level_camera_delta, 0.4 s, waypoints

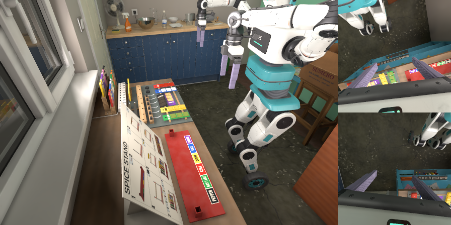R 226 409 1442, 0 100 0, 5 0 -100, 128. L 266 397 785, 0 100 0, 5 0 -100, 128. Base. Camera 664, -2 60 80, 100 3 0

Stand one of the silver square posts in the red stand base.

R499499500 L500500499 B497500623
